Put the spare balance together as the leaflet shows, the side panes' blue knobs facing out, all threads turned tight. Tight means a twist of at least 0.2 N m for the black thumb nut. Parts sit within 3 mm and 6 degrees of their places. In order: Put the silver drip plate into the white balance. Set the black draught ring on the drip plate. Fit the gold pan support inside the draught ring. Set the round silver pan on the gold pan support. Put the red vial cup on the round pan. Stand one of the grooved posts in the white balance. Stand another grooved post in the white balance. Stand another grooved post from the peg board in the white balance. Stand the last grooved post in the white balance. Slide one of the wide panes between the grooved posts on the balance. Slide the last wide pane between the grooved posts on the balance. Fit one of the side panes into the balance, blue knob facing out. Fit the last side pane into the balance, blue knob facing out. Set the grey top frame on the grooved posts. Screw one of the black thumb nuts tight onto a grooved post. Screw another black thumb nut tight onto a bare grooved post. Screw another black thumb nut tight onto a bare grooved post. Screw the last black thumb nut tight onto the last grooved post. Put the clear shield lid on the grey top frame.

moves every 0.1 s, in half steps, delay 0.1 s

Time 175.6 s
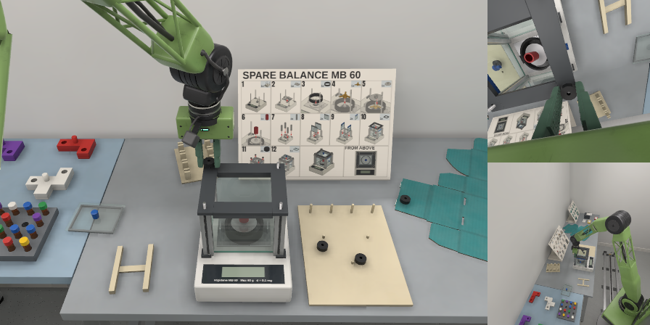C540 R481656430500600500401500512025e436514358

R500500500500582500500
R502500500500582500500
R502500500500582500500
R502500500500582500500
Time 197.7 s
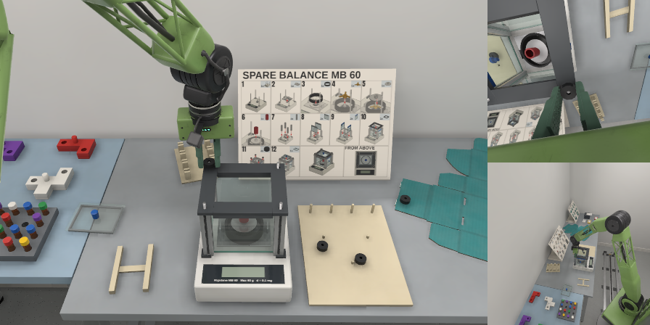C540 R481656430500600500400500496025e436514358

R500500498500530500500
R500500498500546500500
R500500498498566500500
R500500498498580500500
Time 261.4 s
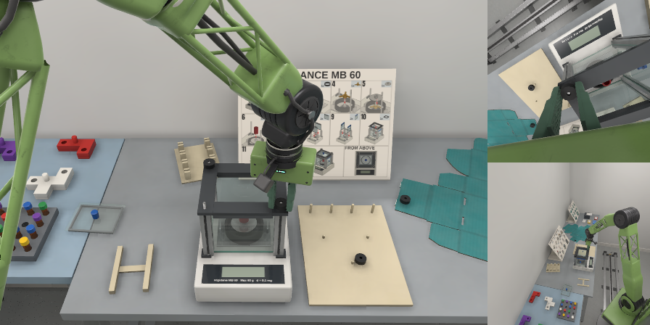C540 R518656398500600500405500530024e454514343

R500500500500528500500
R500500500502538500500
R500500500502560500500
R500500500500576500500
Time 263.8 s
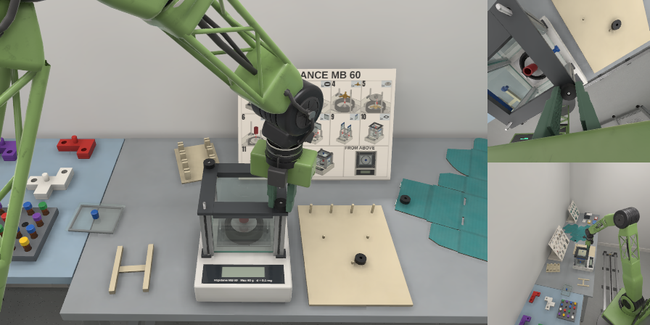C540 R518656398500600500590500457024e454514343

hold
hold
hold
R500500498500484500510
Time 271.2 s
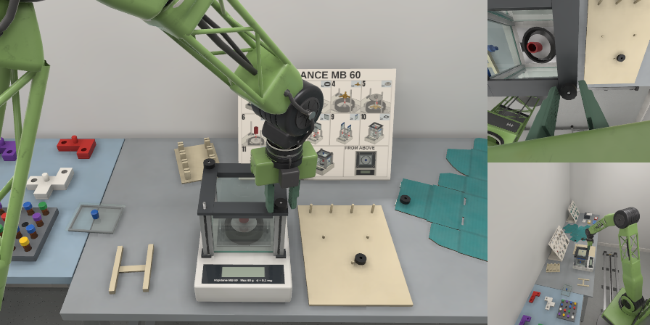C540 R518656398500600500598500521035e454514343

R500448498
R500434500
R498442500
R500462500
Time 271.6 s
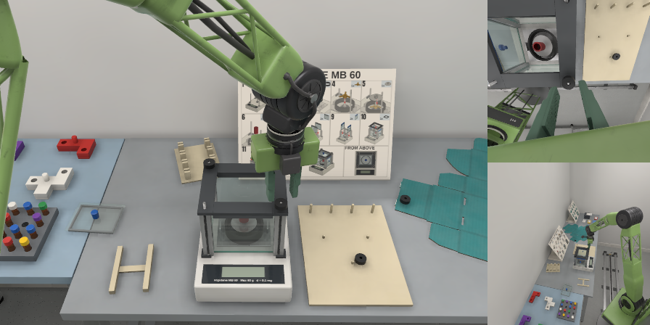C540 R518647398500600500598500521035e449511339

R502482500
hold
R500500500
hold
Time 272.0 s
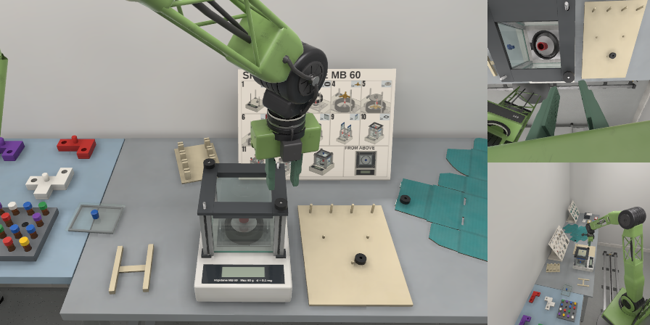C540 R518641398500600500598500521035e447510337

hold
hold
B502496498
B509486492
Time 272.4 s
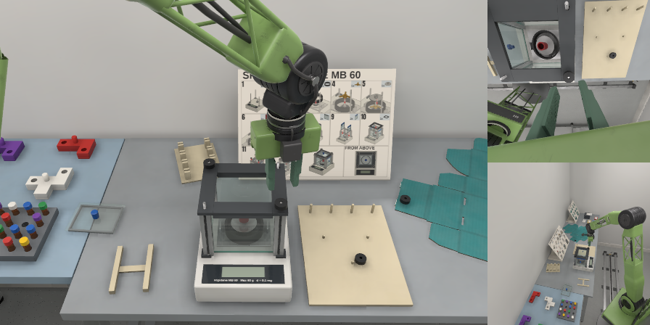C540 R518641397500600500598500521035e447510337

B517475485
B520469482
B517475485
B509488493
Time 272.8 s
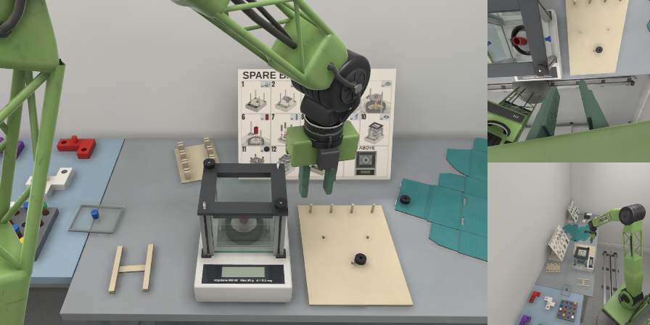C540 R537641391500600501599500516035e463510334

hold
hold
hold
hold
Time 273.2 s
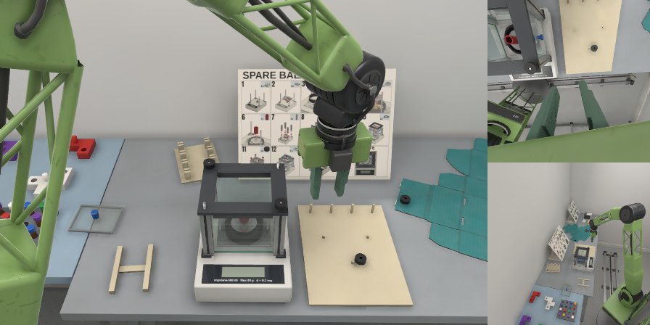C540 R537641391500600500599500516035e464510334

hold
hold
R502496500500492500503
R504496501500484500500
R515516506500470500500
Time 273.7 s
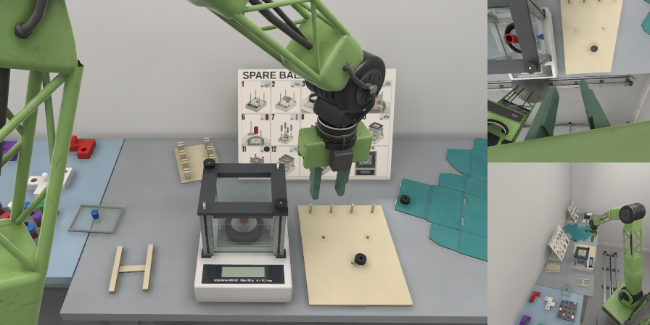C540 R538641391500600500598500522038e464510334

R527540510500456500500
R538562514500446500500
R541568512500440500500
R542572514500436500500
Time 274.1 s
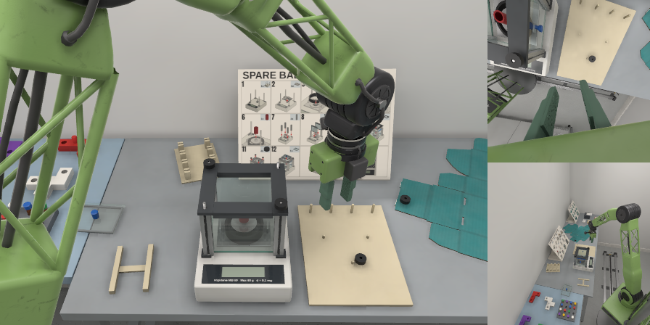C540 R544650393500600500586500551038e470513338

R542572514500436500500
R542572514500436498500
R542572514500436498500
R542570514500438500500
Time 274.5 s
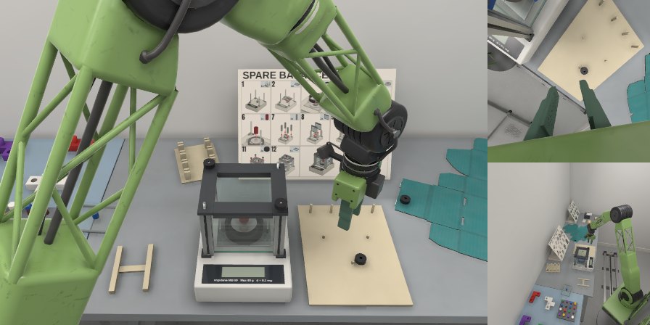C540 R553666396500600500553500585038e483522346

R544572514500438500500
R542574514500436500500
R538572514500438498500
R529568510500442498500
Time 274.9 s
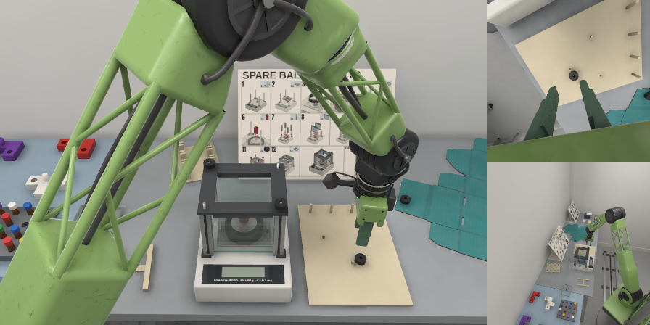C540 R562681400500600500509500600038e496532354

R517562506500448500500
R508546503500464500500
R502530500502478500500
R498512500
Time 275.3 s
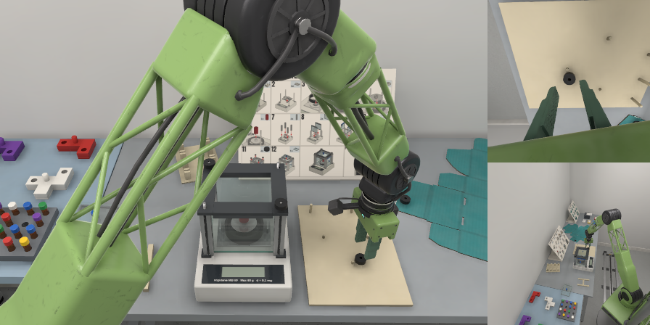C540 R565693401500600500477500597038e505540359

R500504500500496500500
R500500500
hold
hold
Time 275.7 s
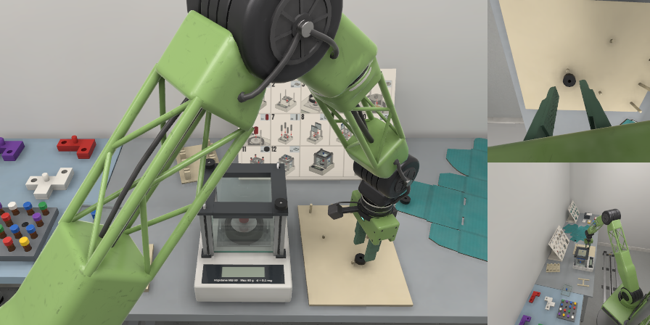C540 R565694401500600500473500596038e506541359

hold
R500508502
R498518502
R498534502500498500500
R498544500
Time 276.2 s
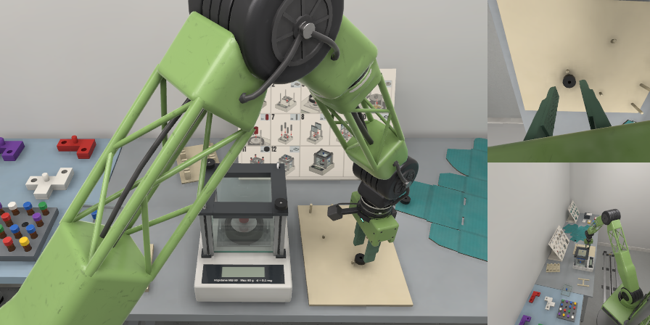C540 R565696401500600500473500596038e506542360

R500540500500498500500
R500524500
R500510500
hold
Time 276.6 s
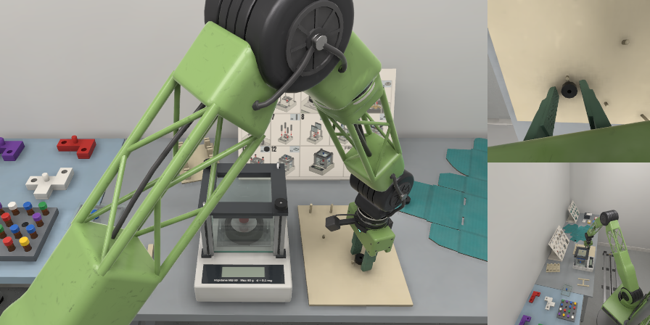C540 R565703401500600500472500596038e510546362

hold
R500500500500500498478
hold
R500500500500500500500
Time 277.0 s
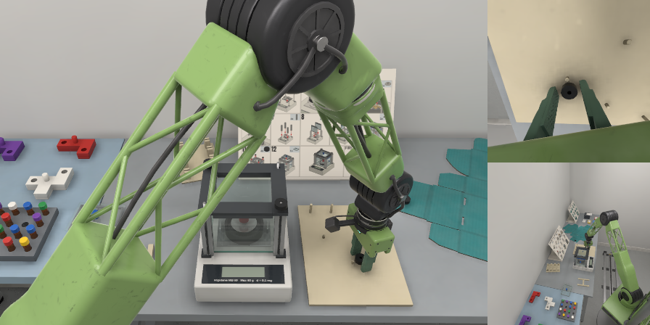C540 R565704401500600500472500596032e510546363

hold
hold
hold
hold
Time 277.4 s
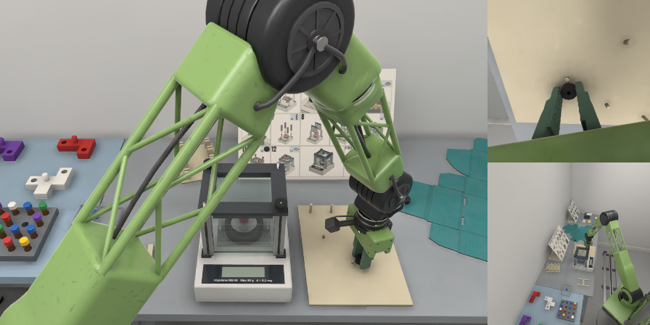C540 R565704401500600500472500596024e510546363

hold
R500486500
R500470500500496500500
R498442500500478500500
R500420500500456500500
R500400500500442500500
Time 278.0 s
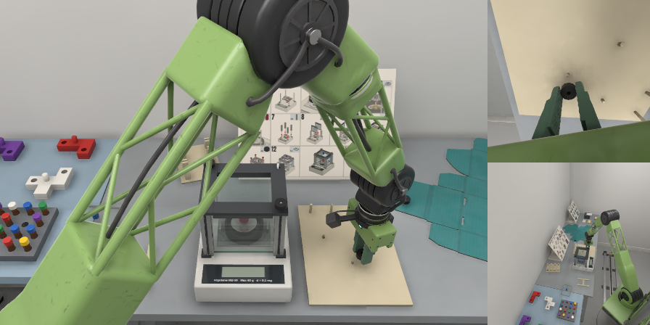C540 R565698401500600500466500594024e507542361

R500392500500436500500
R498390500500434500500
R498390500500434500500
R490400499498434500500
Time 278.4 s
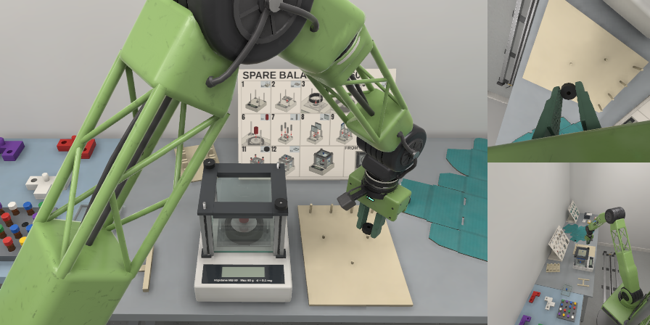C540 R565675401500600501428500569024e496531353

R480410499498434500500
R466422499500434500500
R454436499500434500500
R436450499500434500500
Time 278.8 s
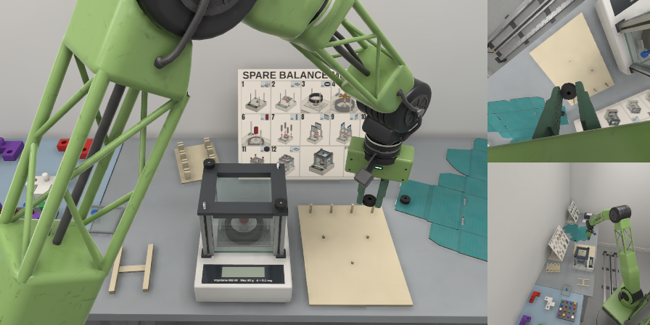C540 R559654401501600501402500521024e482521345

R421464501500434502500
R409476499500434502500
R399488498500434500500
R391492499500434500500
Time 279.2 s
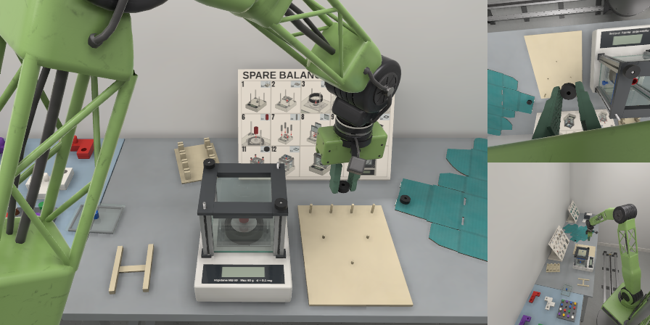C540 R545647400500600500402500478024e472515342

R389494498500434500500
R391494499500434502500
R389494498500434502500
R389494500500434502500
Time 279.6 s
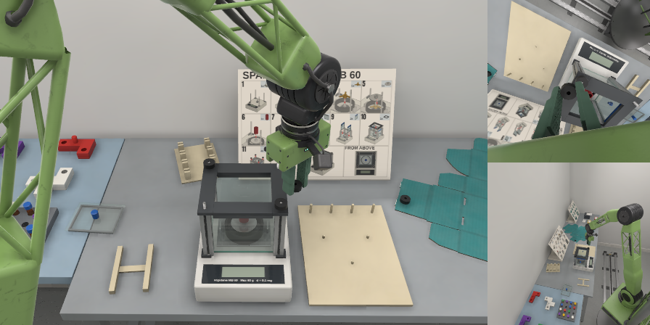C540 R521646400501600501425501434024e457509338

R389494500500434500500
R389494498500434500500
R391494499500434502500
R401498498500438502500
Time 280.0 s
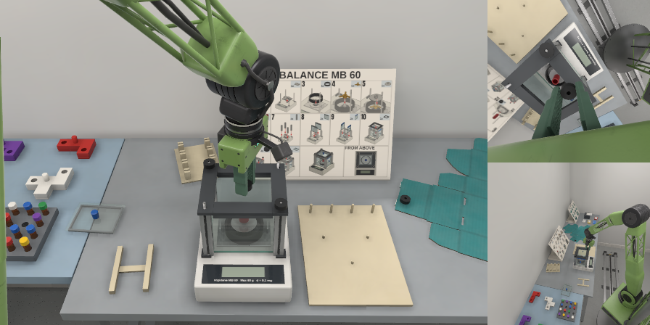C540 R494644399501600501471501404024e440503331

R419504501500446502500
R452514499500464500500
R482522499500480500500
R498516502
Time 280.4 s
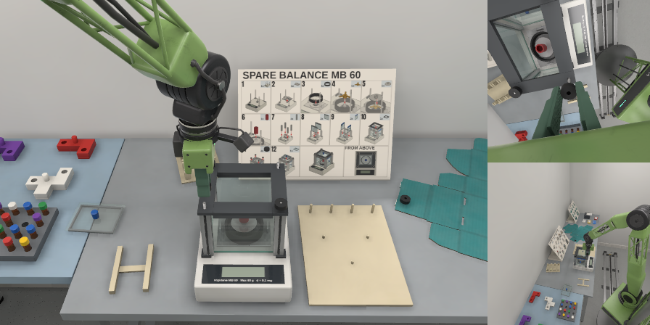C540 R480645399500600500503500400024e435502329

R500506500500498502500
hold
R500500500500500500500
hold
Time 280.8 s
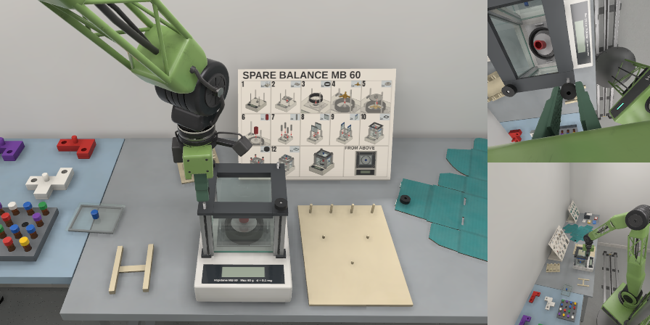C540 R480648399500600500506500400024e435502330

hold
hold
R500502500
R500504500
R500508500
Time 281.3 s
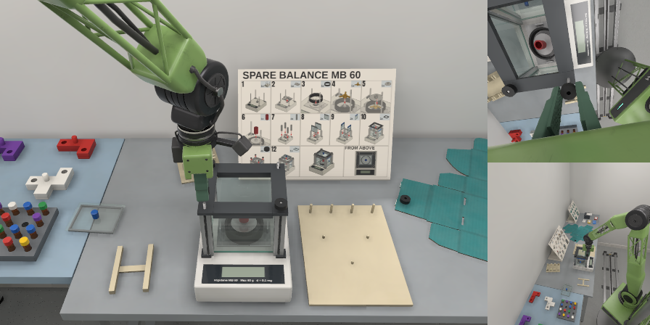C540 R480648399500600500506500400024e435502331

R500510500
R502510500
R502510500
R500510500
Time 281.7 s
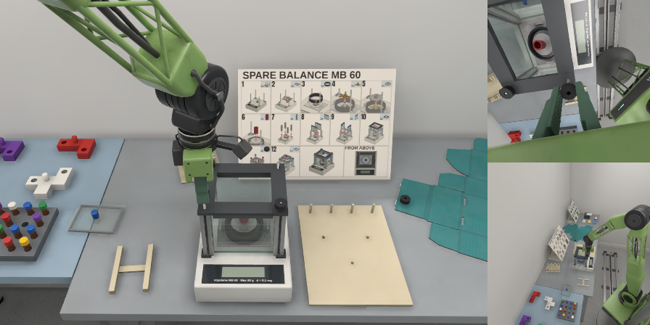C540 R480650399500600500506500400024e437503332

R500510502
R500510502
R500510500
R500510500
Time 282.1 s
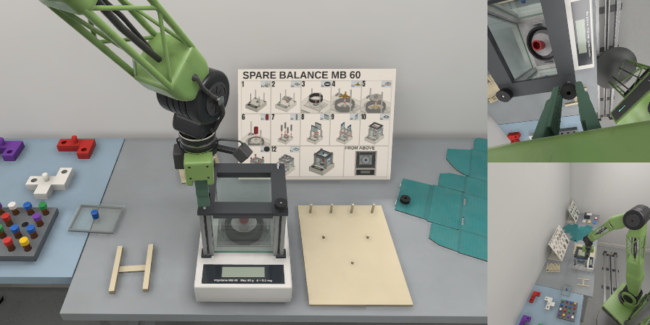C540 R480652399500600500506500400024e438503334

R500510500
R500512500
R500510500
R500510500
